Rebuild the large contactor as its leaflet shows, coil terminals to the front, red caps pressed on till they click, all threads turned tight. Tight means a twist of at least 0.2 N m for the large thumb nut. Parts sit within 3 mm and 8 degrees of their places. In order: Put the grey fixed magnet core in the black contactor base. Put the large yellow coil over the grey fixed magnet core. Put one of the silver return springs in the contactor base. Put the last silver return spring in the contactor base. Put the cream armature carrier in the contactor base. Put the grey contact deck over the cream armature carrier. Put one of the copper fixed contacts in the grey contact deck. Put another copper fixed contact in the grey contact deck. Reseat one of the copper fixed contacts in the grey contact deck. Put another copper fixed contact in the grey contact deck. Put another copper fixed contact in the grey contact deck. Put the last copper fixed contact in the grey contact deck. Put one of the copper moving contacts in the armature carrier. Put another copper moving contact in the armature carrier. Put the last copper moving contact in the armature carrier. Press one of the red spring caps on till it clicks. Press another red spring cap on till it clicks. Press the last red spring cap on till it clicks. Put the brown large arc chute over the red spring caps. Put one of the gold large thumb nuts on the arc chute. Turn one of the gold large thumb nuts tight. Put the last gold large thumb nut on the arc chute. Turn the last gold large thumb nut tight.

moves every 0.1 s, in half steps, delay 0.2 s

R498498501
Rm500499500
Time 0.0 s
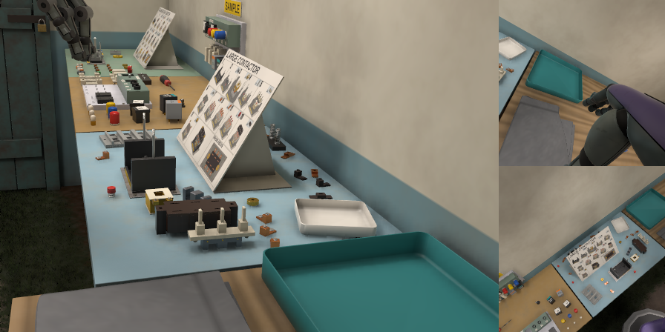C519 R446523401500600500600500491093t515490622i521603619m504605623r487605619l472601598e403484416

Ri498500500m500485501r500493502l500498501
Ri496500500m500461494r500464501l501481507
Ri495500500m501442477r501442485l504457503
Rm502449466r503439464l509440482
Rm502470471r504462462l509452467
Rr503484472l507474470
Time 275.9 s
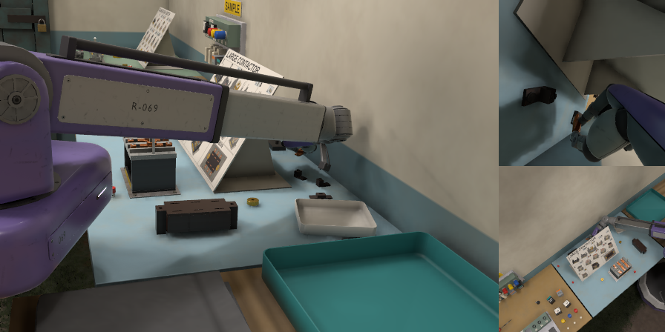C519 R544607581532556577408500538000t515537621i516563622m507533570r492529565l483531556e537570514

R519466404500522500500
R508460415500526500500
R493450422500534500500
R481440424500544500500
R476434420500548500500
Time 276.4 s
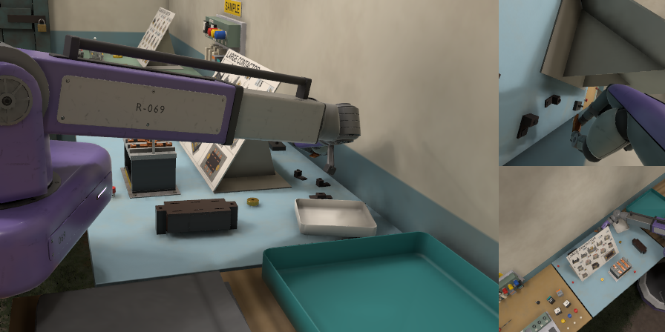C519 R549599557546555569417500556000t515537621i516563622m507533570r492529565l483531556e529562492

R475434423500548500500
R479442430500544500500
R483450442502536499500
R489464460502524499500
R494480479500512500500
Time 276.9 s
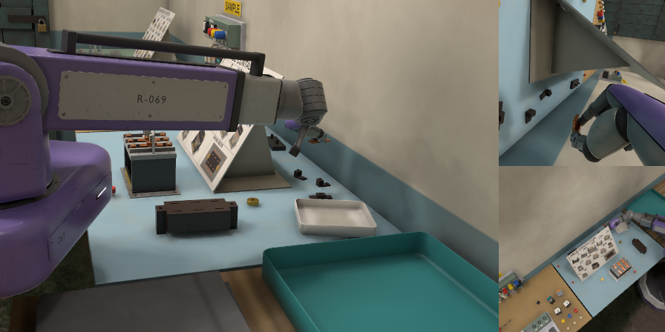C519 R545584538568556547444499583000t515537621i516563622m507533570r492529565l483531556e508549476

hold
hold
hold
B497498500
B487494500
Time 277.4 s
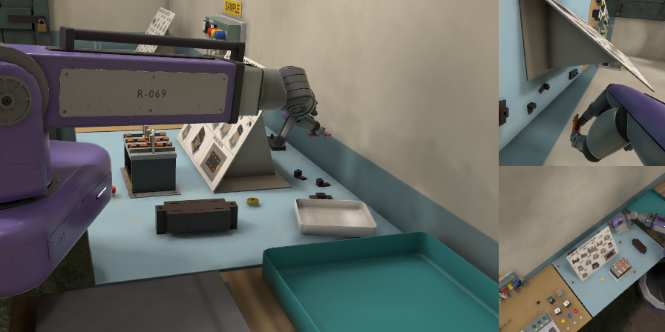C519 R544581535572556542450499587000t515537621i516563622m507533570r492529565l483531556e505547475

B474487500
B462481500
B453477500
B449476500
B449475501
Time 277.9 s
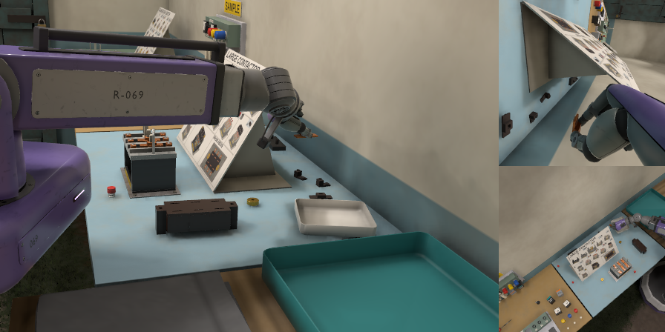C519 R531581529572556542450499587000t515537621i516563622m507533570r492529565l483531556e488547468

B454477501
B462481500
B473487500
B486494500
hold
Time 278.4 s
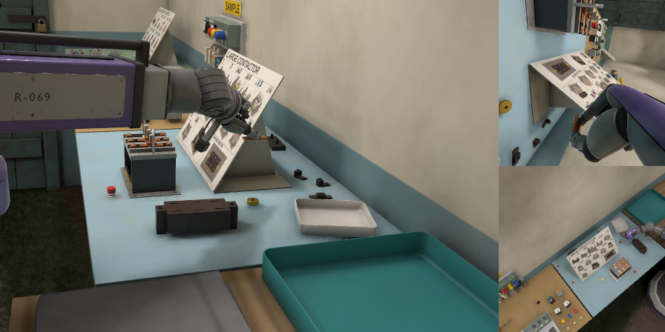C519 R506581520572556542450499587000t515537621i516563622m507533570r492529565l483531556e465548460

hold
hold
hold
hold
hold
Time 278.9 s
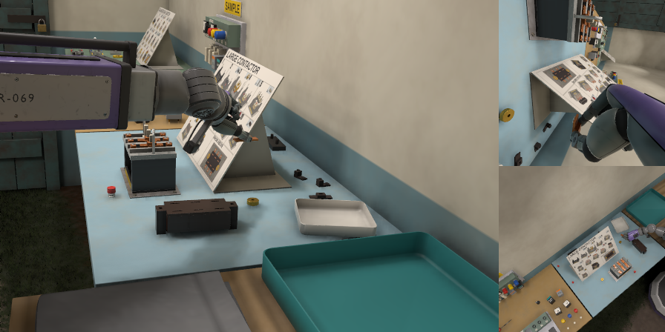C519 R504581519572556542450499587000t515537621i516563622m507533570r492529565l483531556e464547459

R490498520
R477496546500502500500
R458494573
R443492590500504500500
R427492598500504500500
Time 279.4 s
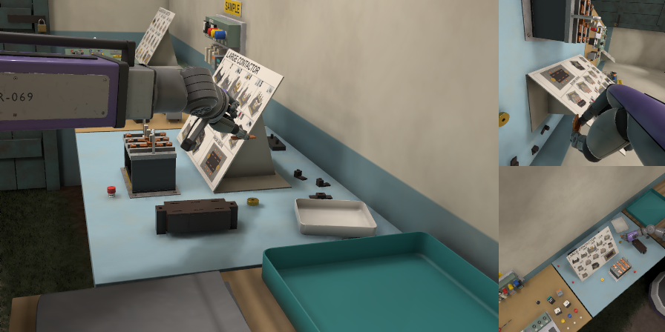C519 R501581525572556541451499587000t515537621i516563622m507533570r492529565l483531556e461547466

R414492598500504500500
R401490588502504499500
R392490576502504499500
R381490562500504500500
R376490549501504502500
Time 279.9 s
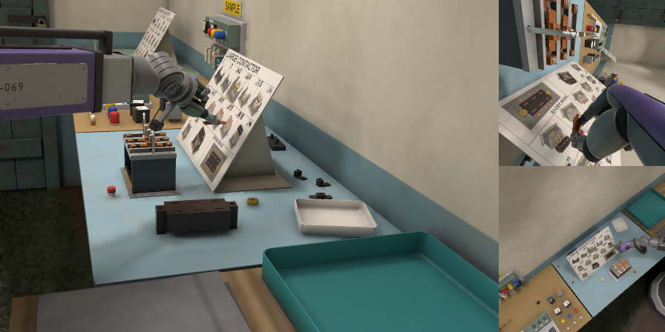C519 R482579548574556538455500589000t515537621i516563622m507533570r492529565l483531556e443546486

R376488533501504502500
R386490520
R407500511500502500500
R432514504
R464534500
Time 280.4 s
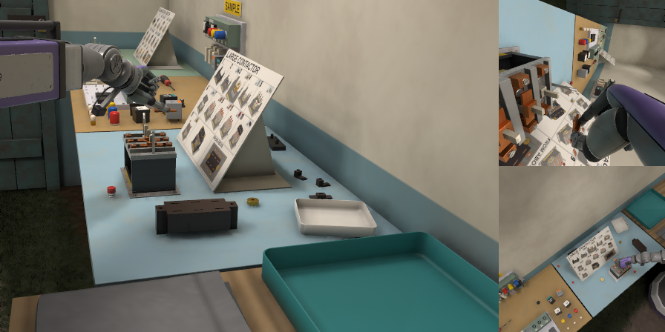C519 R452577558575556535457500590000t515537621i516563622m507533570r492529565l483531556e419545492

R490544497
R500534497
hold
hold
hold
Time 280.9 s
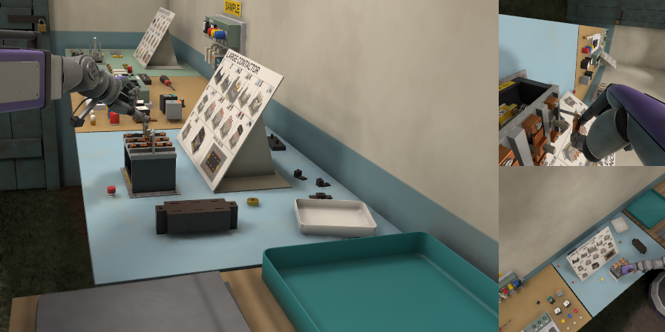C519 R446585558575556535458500591000t515537621i516563622m507533570r492529565l483531556e415551492

hold
R503500498502502499500
R503504498504504495500
R502508499505504494500
R500508497
R500508497
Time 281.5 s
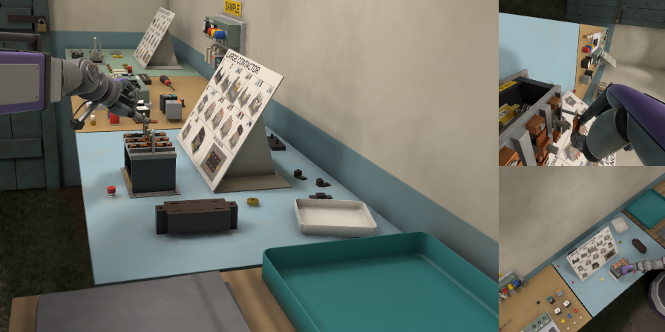C519 R446586558577554535459499591000t515537621i516563622m507533570r492529565l483531556e414552492

R500508497t503513495r500500498
R502510499
R502508499
R502508499
R500508497
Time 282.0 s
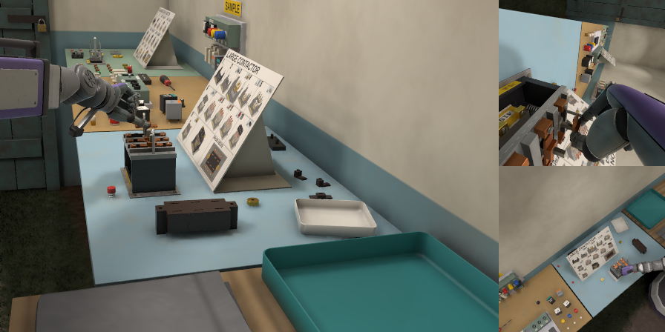C519 R446588558578553535460499592000t517537621i516563622m507533570r492529564l483531556e414555492

R500508497
R500508497
R500510497
R500510497
R502506499t501513495
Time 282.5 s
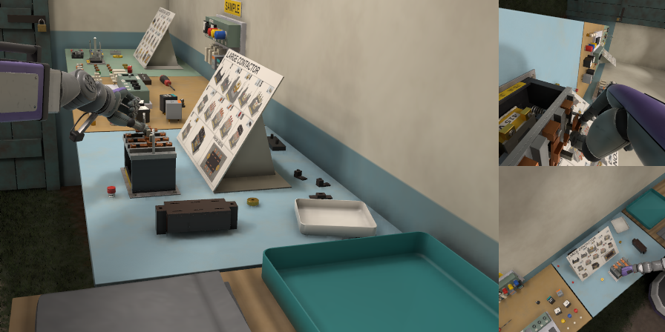C519 R446590558578553535460499591000t517537621i516563622m507533570r492529564l483531556e414556492

R502502499
hold
hold
hold
Rt500506498i501493499r500500499
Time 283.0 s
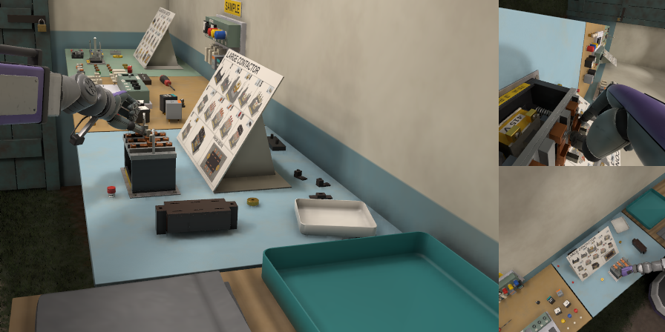C519 R446592558578553535460499591000t516537621i516563622m507533570r492529564l483531556e414558492

Rt500501500i500501500r500500499l501500500
Rt500499500r499500500l500500499
Rr499500500l499500500
Rt500499499i500501500r500500499l500500501
Rr501500500
R500498497t500497499i499504500
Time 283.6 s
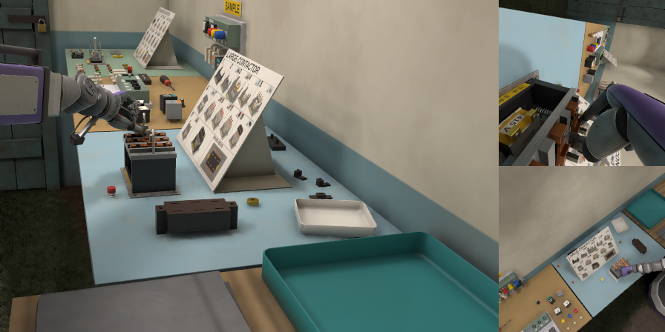C519 R446592558578553535460499591000t516535622i516565623m507533570r492529564l483531556e414558492

Rt500497500i499503500m500500501r500500501
Rt500496501i500501500m500500503r499500503l500499504
Rt499497501i500499500m500501510r499501506l500500505
Rt499497501m500501506l499501507
R500498500m499503510l500500505
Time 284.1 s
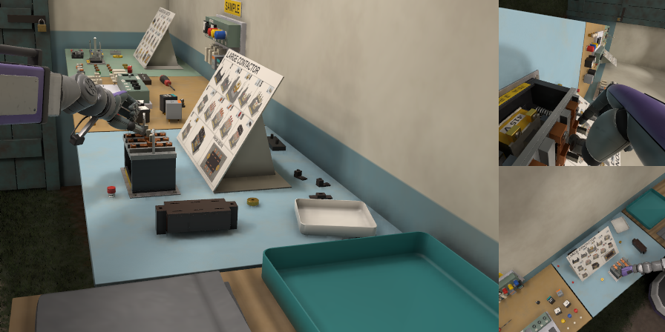C519 R446592558578553535460499591004t516531622i515567623m507533574r492529568l483531559e414558492

Rm499502507r500501503l500500506
R500498500m500502507r500501503l500500505
Rm500501504r500501503l500500505
Rm500501503r499501503
Rr499501503l500501502
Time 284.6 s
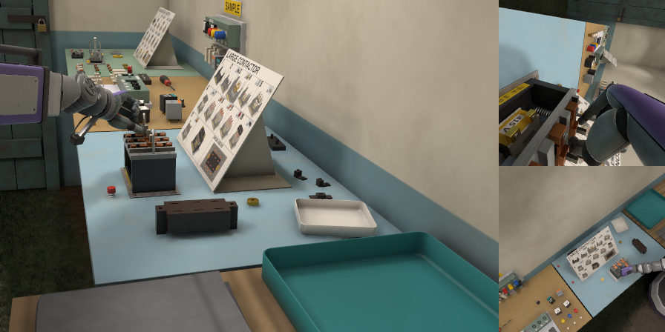C519 R446592559578553535460499591007t515529622i515566623m506536586r492531575l482531568e414558493

R500496497l500501502
R499482498
R499466498r500500501l500501502
R500448497
R502436499
R502438499
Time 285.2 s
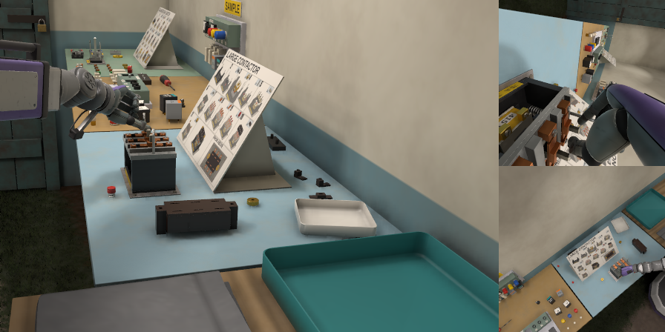C519 R446586559578553535460499591007t515529622i515566623m506536587r491532578l482532570e414553492

R502446499
R500466497
hold
hold
hold
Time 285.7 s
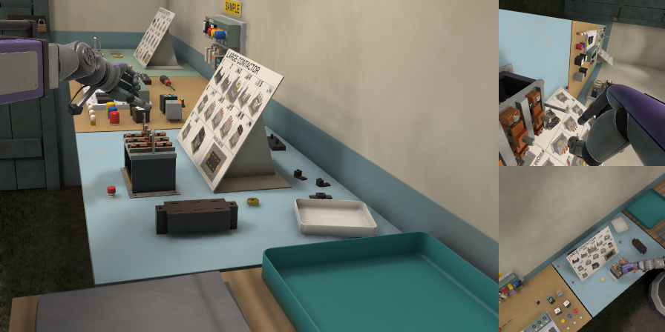C519 R446576559578553535460499592007t515529622i515566623m506536587r491532578l481532570e414545492

B499501500
B498503500
B496507500
B493512500
B491516500
B489519500
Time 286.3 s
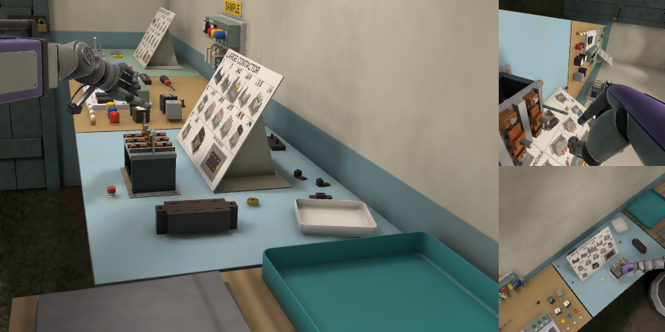C519 R445576561578553535460499592007t515529622i515566623m506536587r491532578l481532570e412545495

B487523500
B485526500
B483530499
B481533499
B480536500
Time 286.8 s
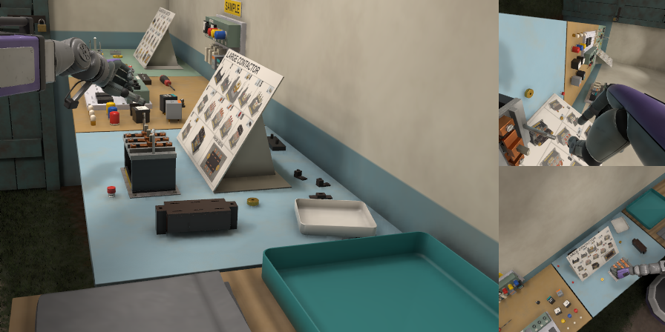C519 R439576573578553535460499592007t515529622i515566623m506536587r491532578l481532570e406545509

B478539500
B476542500
B475543500
B474545499
B473548499
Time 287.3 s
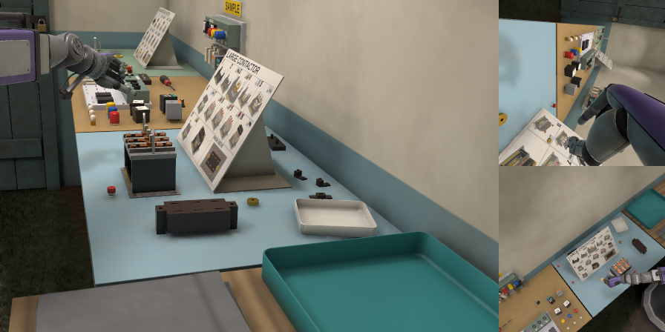C519 R429576595578553535460499592007t515529622i515566623m506536587r491532578l481532570e395545531

B472549500
B472550500
B471551499
B471552499
B471551500
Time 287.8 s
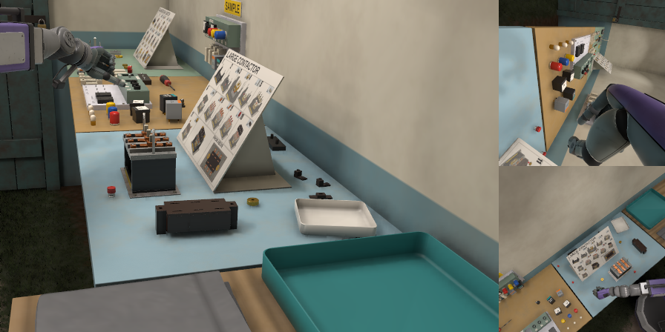C519 R418576619578553535460499592007t515529622i515566623m506536587r491532578l481532570e385545553

B470552500
B471550500
B472550500
B472549499
B473548499
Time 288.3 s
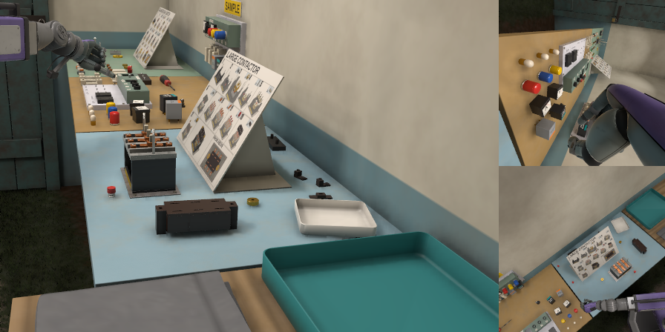C519 R404576651578553534460499592007t515529622i515566623m506536587r491532578l481532570e369545587

B474546500
B475544500
B476541499
B478539499
B479537500
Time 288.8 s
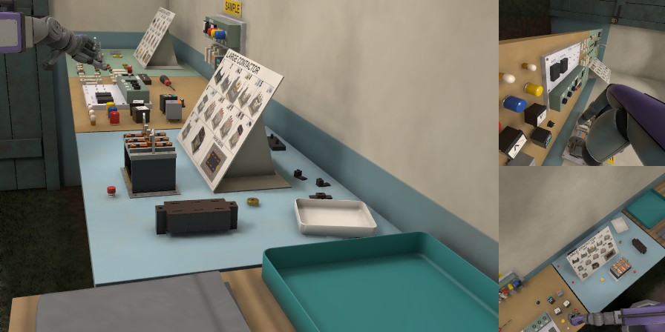C519 R392576677578553534460499592007t515529622i515566623m506536587r491532578l481532570e358545613

B481534500
B483530500
B485527500
B486523500
B489519500
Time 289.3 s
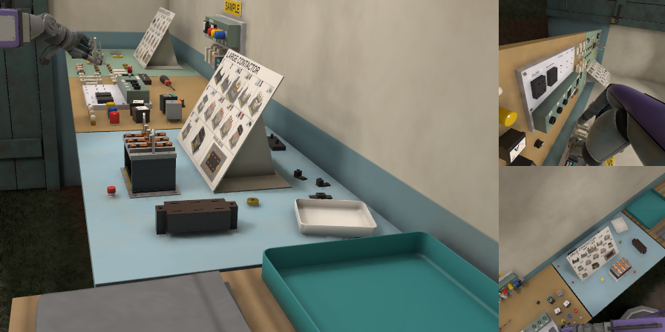C519 R383576696578553534460499592007t515529622i515566623m506536587r491532578l481532570e349545631

B491516500
B493513500
B495508500
B498504500
hold
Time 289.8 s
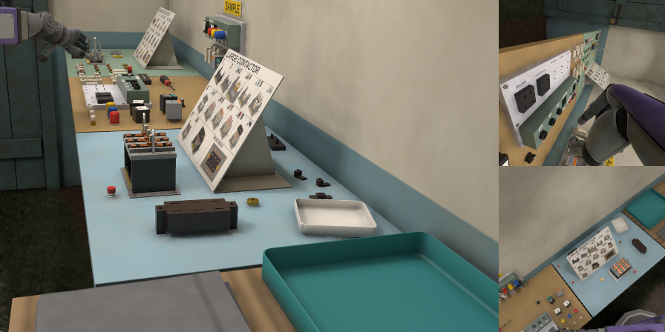C519 R379576705578553534460499592007t515529622i515566623m506536587r491532578l481532570e345545639

hold
hold
R505500496
R523502487t500497500i500502500
R548504477498498501500
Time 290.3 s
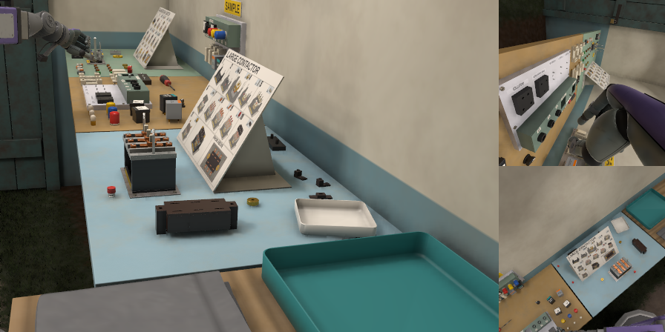C519 R379576706578553534460499592007t515529622i515566623m506536587r491532578l481532570e346545640

R580504483501498502500
R602496497500502503500
R593472511492514509500
R569446514485524517500
R552438492484524518500
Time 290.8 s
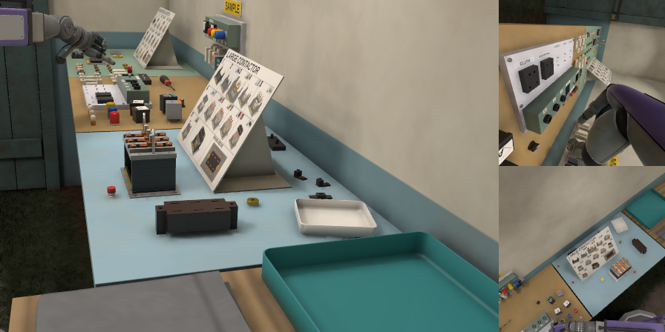C519 R397576704577556531463500593011t515526622i515568623m506536587r491532579l481532570e361543640

R547446463488516514500
R556470429498504507500
R567490404504492502500
R575500388507486499500
R575502385507486499500
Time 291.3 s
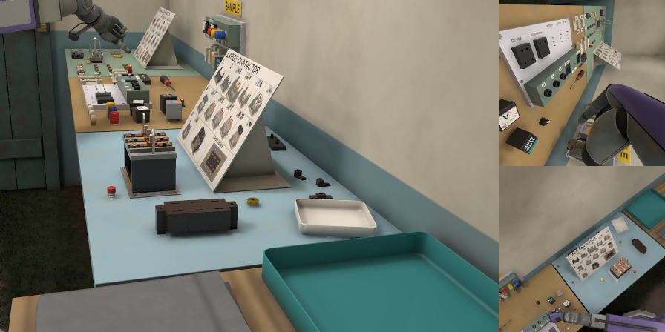C519 R411566693573565521471503596011t515526622i515568623m506536587r491532579l481532570e372531635

R575502385507488499500
R575500385507488499500
R576502383506486501500
R574506384504484499500
R571514383503480500500
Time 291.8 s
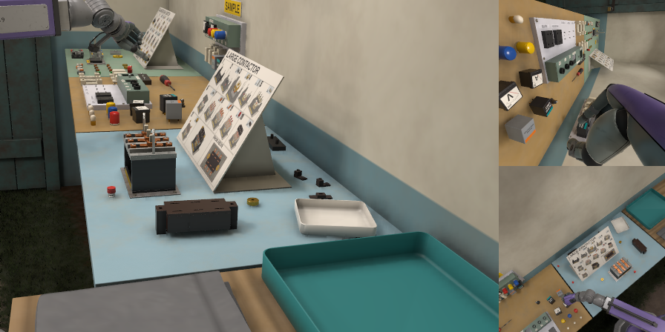C519 R430567665570563533459497591011t515526622i515568623m506536587r491532579l481532570e390534607

R567520381501478502500
R552522378498476504500
R532520376495476506500
R512508369491486512500
R499496369489500516500
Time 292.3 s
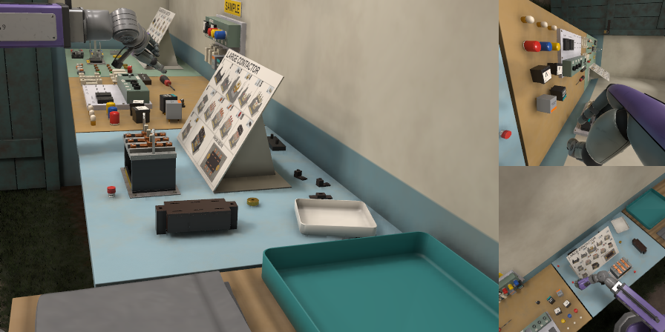C519 R444571636561564547443495582011t515526622i515568623m506536587r491532579l481532570e408538582

R502492366488506517500
R512498366489508516500
R512510369487506515500
R502520369482506516500
R495526370480504516500
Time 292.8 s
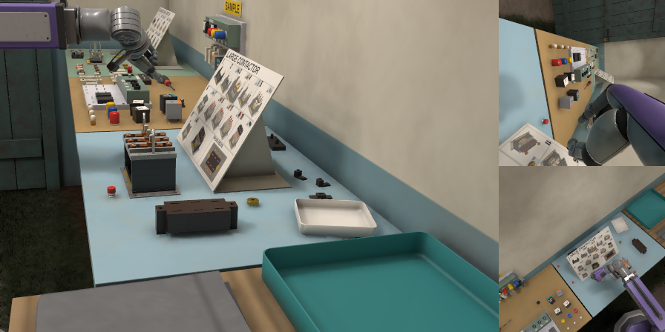C519 R445571607554573542445493583011t515526622i515568623m506536587r491532579l481532570e411535562

R493526368478504514500
R495526370478504514500
R495526370478504514500
R493526371480504516500
R493528368480504516500
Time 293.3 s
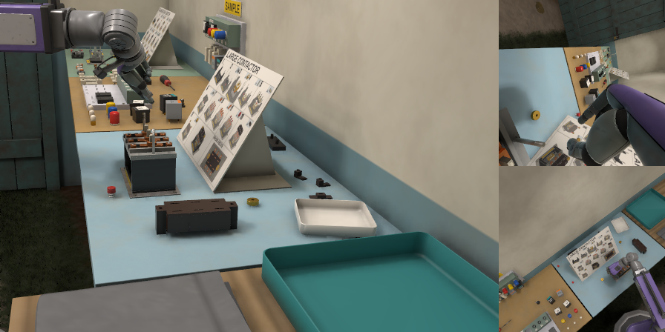C519 R444578571545585528448500585011t515526622i515568623m506536587r491532579l481532570e414534537

R492530369481504515500
R490534371484506515500
R481544375493510513500
R472558380500514510500
R467570389505516509500
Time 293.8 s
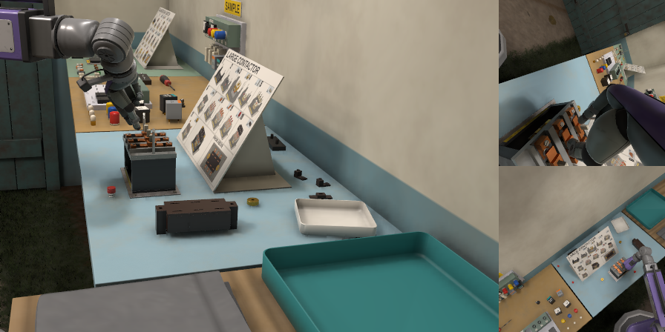C519 R442586539536592517451504587011t515526622i515568623m506536587r491532579l481532570e416538515

R468574403505514506500
R475574436502510503500
R479572470500504500500
R487562510498500497500
R493546531496496495500
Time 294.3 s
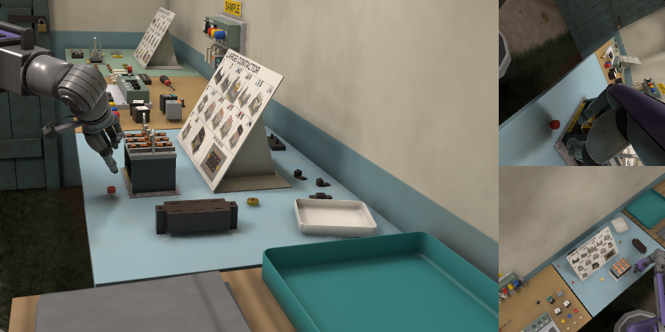C519 R435604520535592518459498591011t515526622i515568623m506536587r491532579l481532570e409553498

R497524528
R499508511
hold
hold
hold
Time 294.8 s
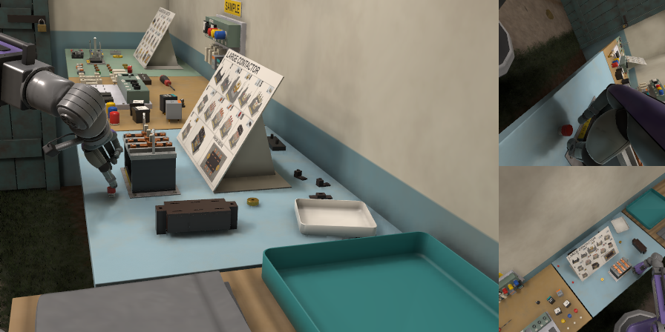C519 R434610524537591517458500591011t515526622i515568623m506536587r491532579l481532570e408558502

hold
R498500501
hold
hold
R500498500
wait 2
R498512501
R497524500
R497528500
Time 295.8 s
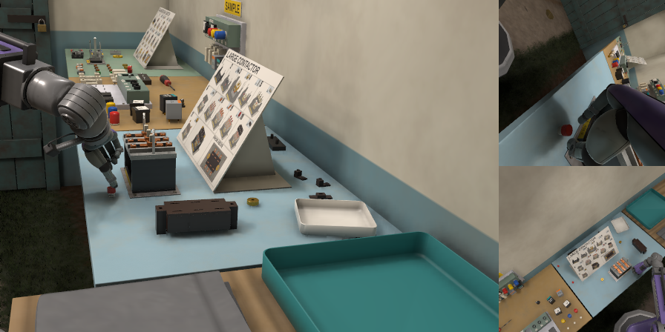C519 R434611525537591517458500591011t515526622i515568623m506536587r491532579l481532570e408559502

R499524498t500503500i500497500
R500514500t500506500i501494499
hold
Rt499505500
Rt500505500i500501501
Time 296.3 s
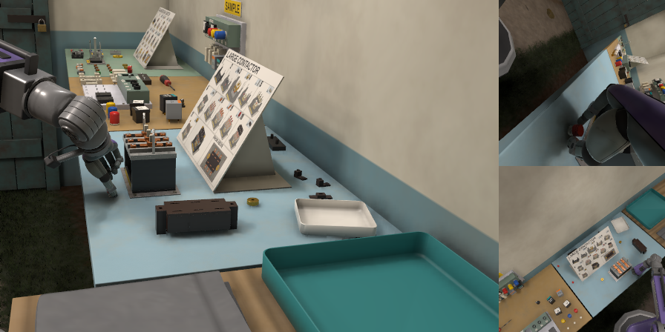C519 R434616525537591517458500591004t515531622i516563622m506536587r491532579l481532570e408563502

Rt500505500i499502501
Rt501503498m500500499r500500499l501500500
Rt501505497i501494499m500499496r500499496l501500498
Rt501508496i502489497m500498496l502499496
Rm500498496r500499496
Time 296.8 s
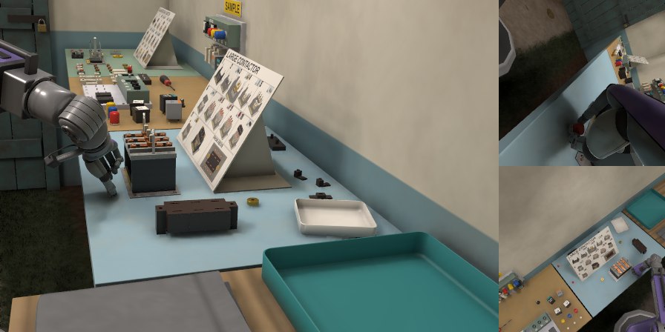C519 R434616525537591517458500591000t516535621i515565623m506536586r491532578l482532570e408563502

Rt500510498i501490498m500498496r500499496l502500496
Rt500510497m500498496r500499496l502500496
Rm500499496r500499496l501499496
Rt501511497i502488497m501499496r500499496l501499496
R499488498m501499496r500499496l500499496
